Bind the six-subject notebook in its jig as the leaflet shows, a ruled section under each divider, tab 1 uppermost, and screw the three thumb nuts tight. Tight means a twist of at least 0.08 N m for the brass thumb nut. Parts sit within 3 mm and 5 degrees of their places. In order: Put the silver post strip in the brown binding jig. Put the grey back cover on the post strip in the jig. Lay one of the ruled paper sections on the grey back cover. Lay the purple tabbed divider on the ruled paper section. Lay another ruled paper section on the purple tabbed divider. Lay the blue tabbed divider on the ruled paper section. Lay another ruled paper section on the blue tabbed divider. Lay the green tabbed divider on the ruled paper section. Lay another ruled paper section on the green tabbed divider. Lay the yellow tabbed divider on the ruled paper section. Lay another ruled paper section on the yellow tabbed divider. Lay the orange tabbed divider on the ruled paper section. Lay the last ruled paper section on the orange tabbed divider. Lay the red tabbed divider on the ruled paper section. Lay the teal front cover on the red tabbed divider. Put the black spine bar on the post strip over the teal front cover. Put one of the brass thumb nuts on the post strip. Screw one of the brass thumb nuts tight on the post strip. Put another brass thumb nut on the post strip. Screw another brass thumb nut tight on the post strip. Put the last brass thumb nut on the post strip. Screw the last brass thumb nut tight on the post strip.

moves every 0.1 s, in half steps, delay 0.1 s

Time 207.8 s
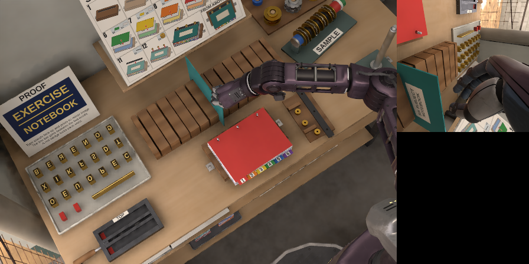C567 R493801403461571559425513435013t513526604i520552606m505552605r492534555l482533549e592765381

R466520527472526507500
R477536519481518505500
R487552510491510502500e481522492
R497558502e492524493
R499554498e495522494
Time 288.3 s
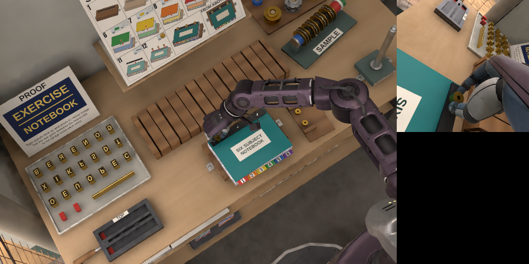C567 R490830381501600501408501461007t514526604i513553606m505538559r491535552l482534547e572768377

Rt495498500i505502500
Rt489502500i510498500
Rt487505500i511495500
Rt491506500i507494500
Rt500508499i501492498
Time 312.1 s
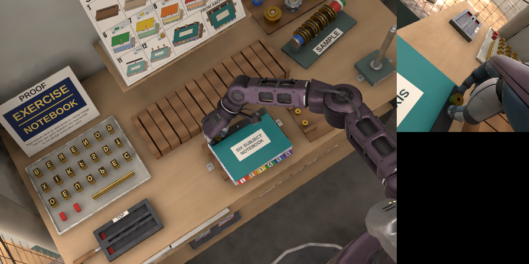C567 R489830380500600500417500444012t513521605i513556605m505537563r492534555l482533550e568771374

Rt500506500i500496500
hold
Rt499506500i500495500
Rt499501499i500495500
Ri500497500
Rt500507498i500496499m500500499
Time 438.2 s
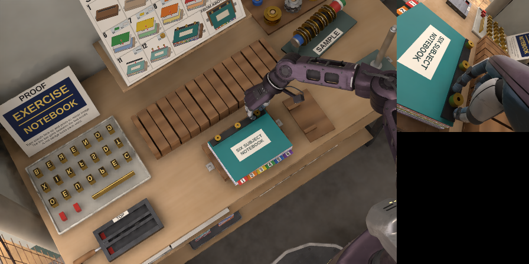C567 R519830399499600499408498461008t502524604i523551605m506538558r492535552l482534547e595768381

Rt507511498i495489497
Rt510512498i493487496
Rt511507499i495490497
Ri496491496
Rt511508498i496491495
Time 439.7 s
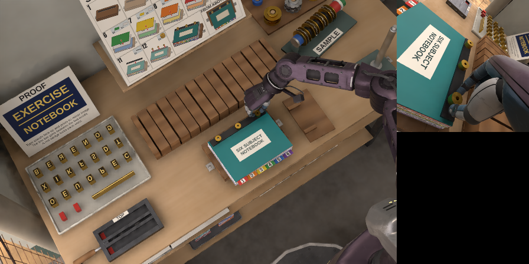C567 R519830399499600499408498461010t513523604i513552605m506538558r492535552l482534547e595768381

Rt492500500i507500500
Rt488504500i511496500
Rt489506500i510495500
Rt496508499i504493499
Rt504510499i497490498
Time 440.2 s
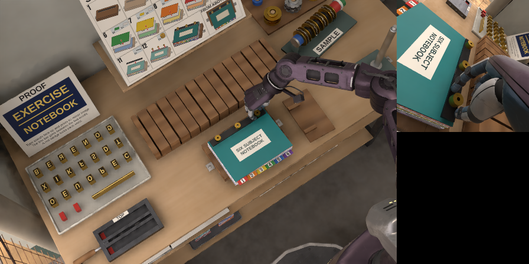C567 R519830399499600499408498461006t501525604i525550605m506538558r492535552l482534547e595768381

Rt510512498i494487496
Rt511508499i494490497
Rt511507499
Rt511507498i495491496
Rt511508497i496490495
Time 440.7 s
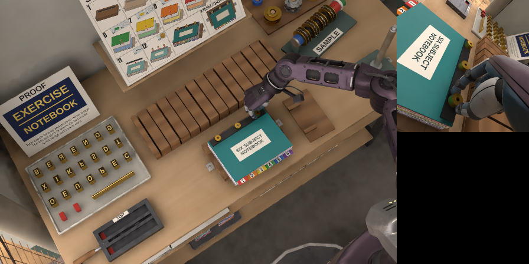C567 R518830399499600499408498461001t504529604i521547606m506538558r492535552l482534547e595768381

Rt511509497i496490495
Rt510510497i495489495
Rt510511496
Ri497488495
Rt509513495
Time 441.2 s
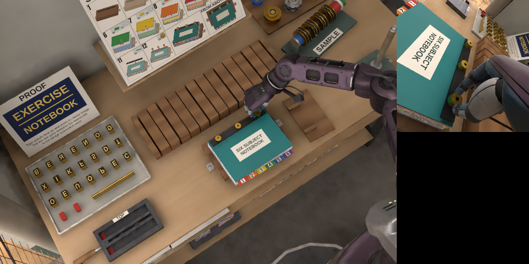C567 R518830399499600499408498461004t509527604i516549605m506538558r492535552l482534547e595768381

Rt504499500i498501500
Rt503497500i499504500
Rt503495500i499506500
Rt500496500i501504500
Rt494499500i505501500
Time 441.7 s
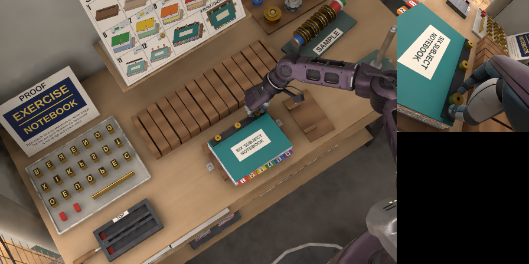C567 R519830399499600499408498461011t513522604i513553605m506538558r492535552l482534547e595768381

Rt489503500i510497500
Rt488506500i511494500
Rt493507500i506494500
Rt501509499i500492498
Rt508512498i494488496
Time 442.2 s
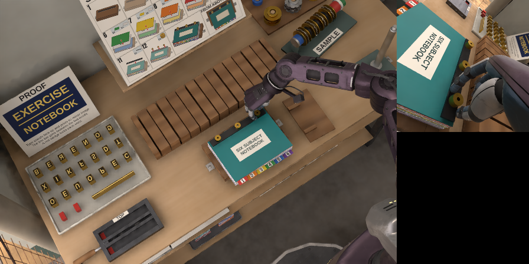C567 R519830399499600499408498461004t501527604i525549605m506538558r492535552l482534547e595768381

Rt511512497i494487495
Rt511507499i495490497
Ri495491496
Rt510507498i494490495
Rt511508497i495490495
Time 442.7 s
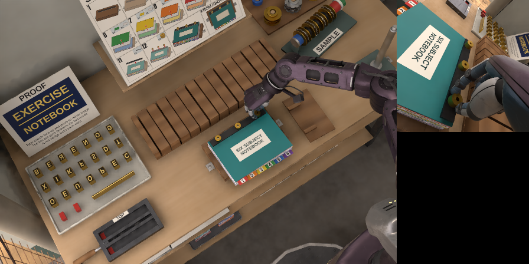C567 R518830399499600499408498461000t504529604i521547605m506538558r492535552l482534547e595768381

Rt511510497
Rt511511496i497489495
hold
hold
Rt508513496
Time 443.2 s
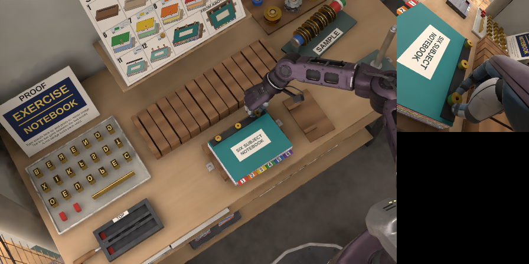C567 R519830399499600499408498461004t509527604i515549605m506538558r492535552l482534547e595768381

Rt503498500i498502500
Rt503495500i499505500
Rt502495500i499505500
Rt497497500i503503500
Rt491501500i508499500
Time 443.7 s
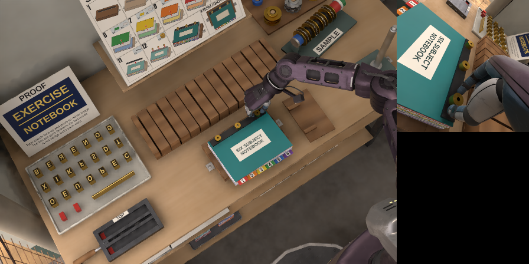C567 R519830399499600499408498461011t513522604i513553605m506538558r492535552l482534547e595768381

Rt488505500i511496500
Rt491507500i509494500
Rt498508499i503493499
Rt505510499i496489498
Rt509512498i493487496
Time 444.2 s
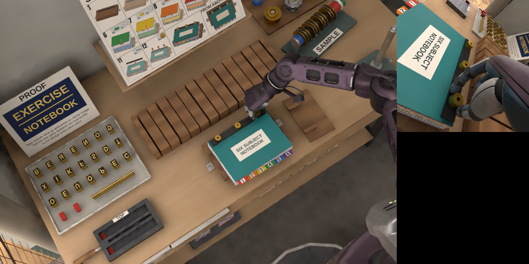C567 R519830399499600499408498461003t501527604i525548605m506538558r492535552l482534547e595768381

Rt511508499i494490496
hold
Rt511508498i496491496
Rt511509497
Ri496490495
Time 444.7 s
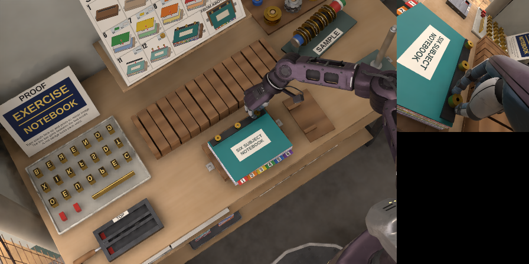C567 R518830399499600499408498461001t505529604i520548605m506538558r492535552l482534547e595768381

Rt511511496
Ri497488495
hold
Rt508513495
Rt504499500i499501500
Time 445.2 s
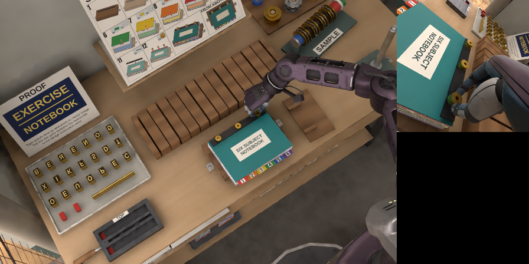C567 R519830399499600499408498461004t510527604i514549605m506538558r492535552l482534547e595768381

Rt503496500i499504500
Rt502495500i499505500
Rt499496500i501504500
Rt493499500i506501500
Rt489503500i511497500
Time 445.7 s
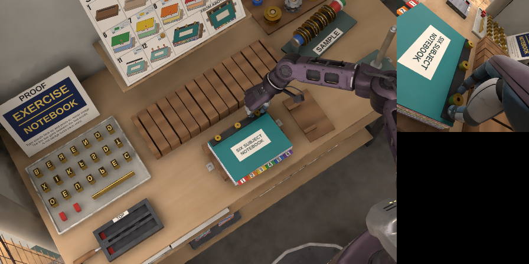C567 R519830399499600499408498461012t512521604i514554605m506538558r492535552l482534547e595768381

Rt489506500i511494500
Rt495508499i506493499
Rt502510499i498491498
Rt509512498i494488496
Rt510512498i493488496
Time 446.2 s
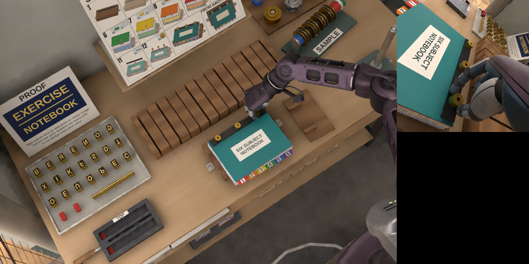C567 R519830399499600499408498461001t502529604i524547605m506538558r492535552l482534547e595768381

Rt511507499i495491497
Ri495491496
Rt511508498
Rt511509497i496490495
Rt511510496
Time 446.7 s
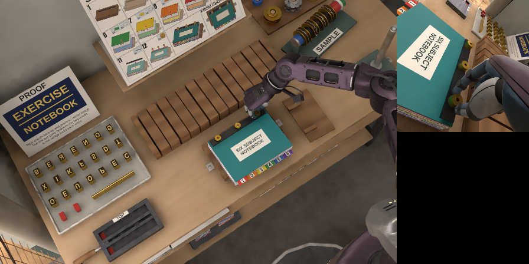C567 R518830399499600499408498461002t505529604i520548605m506538558r492535552l482534547e595768381

Rt511511496i497489495
Ri497488495
hold
hold
Rt503497500i500503500
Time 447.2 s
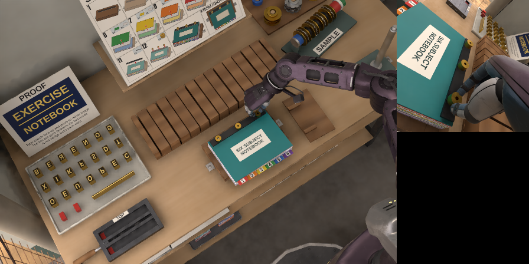C567 R519830399499600499408498461004t511526604i513549605m506538558r492535552l482534547e595768381

Rt502495500i499506500
Rt501495500i500505500
Rt496498500i505503500
Rt490502500i509498500
Rt488505500i511495500
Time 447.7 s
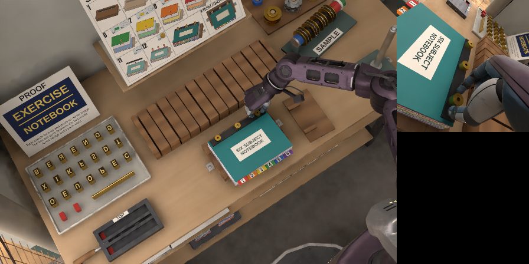C567 R519830399499600499408498461012t510521604i516554605m506538558r492535552l482534547e595768381

Rt492507500i508494500
Rt499508499i501492499
Rt507511498i495489497
Rt510512498i493487496
Rt511507499i495490497
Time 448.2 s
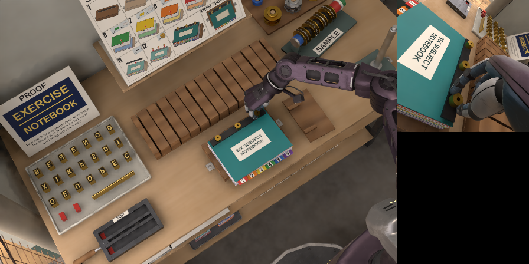C567 R519830399499600499408498461000t502530604i523546605m506538558r492535552l482534547e595768381

Rt511507499i496491496
Rt511508498i496491495
Ri495490495
Rt511509497
Rt511510496i496489495
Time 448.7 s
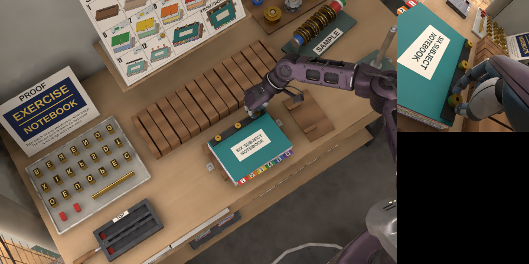C567 R518830399499600499408498461001t505529604i520548605m506538558r492535552l482534547e595768381

Rt511511496i497488495
hold
hold
Rt504498500i498502500
Rt503495500i498505500
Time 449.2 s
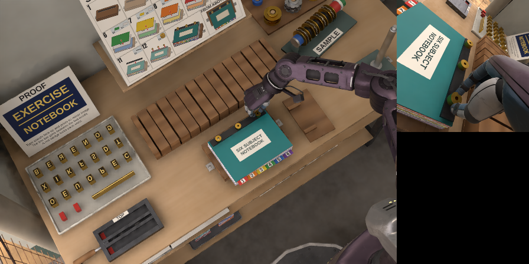C567 R518830399499600499408498461004t511526604i515549605m506538558r492535552l482534547e595768381

Ri498505500
Rt498497500i502503500
Rt492500500i508500500
Rt488504500i511496500
Rt489506500i510495500
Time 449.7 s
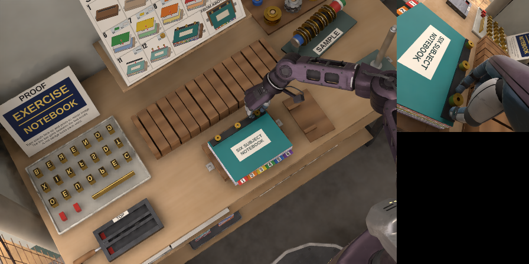C567 R519830399499600499408498461012t510521604i516554605m506538558r492535552l482534547e595768381

Rt496508499i504493499
Rt504510499i497490498
Rt510512498i493487496
Rt512508499
Ri495491496
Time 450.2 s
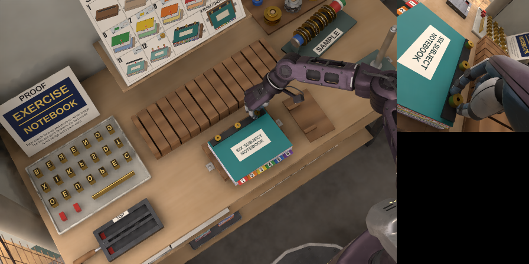C567 R519830399499600499408498461000t503530604i522546605m506538558r492535552l482534547e595768381

hold
Rt511508497i496490495
Rt511509497i496490495
Rt511510496i496489495
Rt510511496
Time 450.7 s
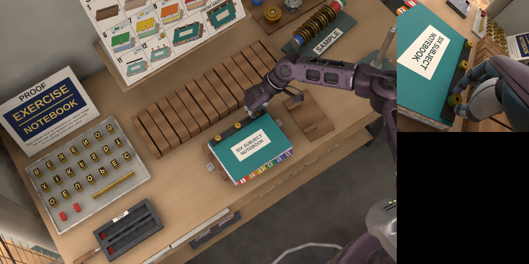C567 R518830399499600499408498461002t506528604i519548605m506538558r492535552l482534547e595768381

Rt509512496i497488495
hold
Rt505499500i498501500
Rt503497500i500504500
Rt502495500i499505500
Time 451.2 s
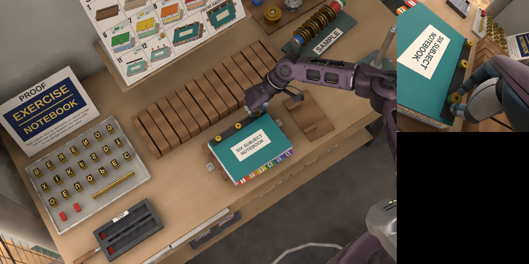C567 R519830399499600499408498461006t512525604i513550605m506538558r492535552l482534547e595768381

Rt500496500i501504500
Rt494499500i505501500
Rt489503500i510498500
Rt488506500i511495500
Rt494507500i507494500
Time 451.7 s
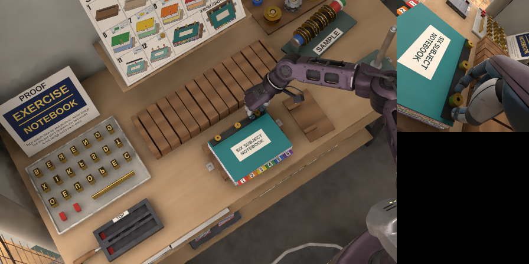C567 R519830399499600499408498461010t505523604i520553605m506538558r492535552l482534547e595768381

Rt502509499i500491498
Rt508512498i494488496
Rt510512497i493487495
Rt511507499i495491497
Rt511507499
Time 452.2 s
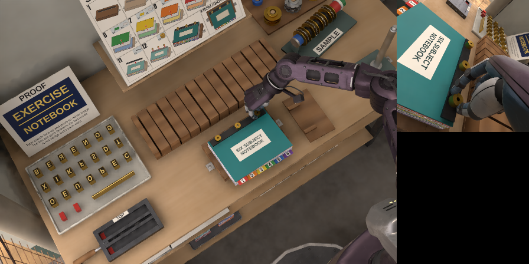C567 R519830399499600499408498461000t503531604i522547605m506538558r492535552l482534547e595768381

Rt511507498i496490496
Rt510509497i495490495
R500500497t511509497
Rt511511496i496489495
Ri497488495
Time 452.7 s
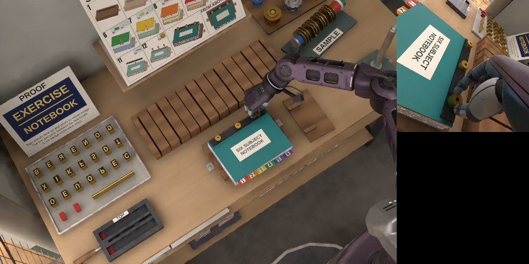C567 R518830399499600499408498461003t507527604i518549605m506538558r492535552l482534547e595768381

hold
hold
Rt503498500i499503500
Rt502495500i499506500
hold
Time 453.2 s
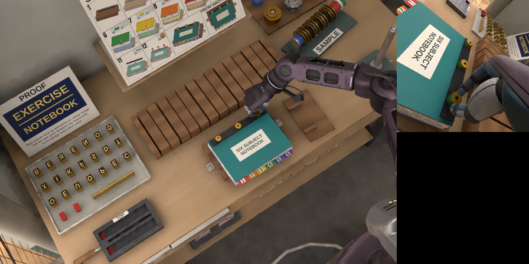C567 R519830399499600499408498461007t511525604i513550605m506538558r492535552l482534547e595768381

Rt497497500i503503500
Rt491501500i508499500
Rt488505500i511496500
Rt491507500i509494500
Rt498508499i503493499
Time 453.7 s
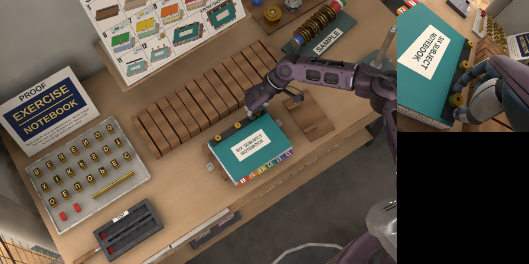C567 R519830399499600499408498461008t503524604i522552605m506538558r492535552l482534547e595768381

Rt506511499i497489498
Rt510512498i494487496
Rt511507499i494490497
Rt511507499
Rt511507498i495491495
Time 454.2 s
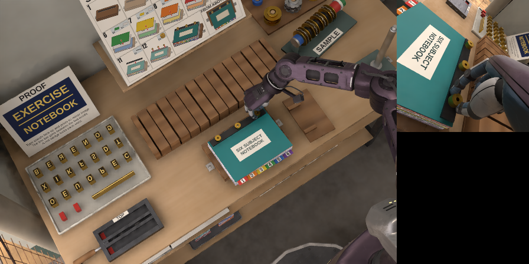C567 R518830399499600499408498461000t504530604i522547605m506538558r492535552l482534547e595768381

Ri496490495
Rt510510497i496490495
Rt510511496i496489495
Rt510511496
Rt510512495
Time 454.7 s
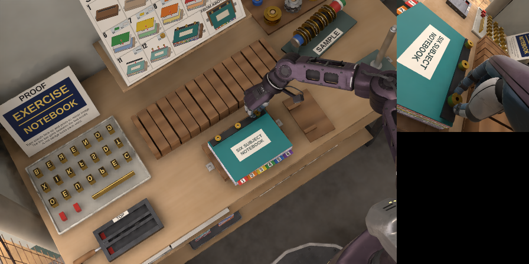C567 R518830399499600499408498461003t507527604i516549605m506538558r492535552l482534547e595768381

hold
Rt504499500i498502500
Rt503496500i498505500
Rt503495500i498505500
Rt499496500i501504500
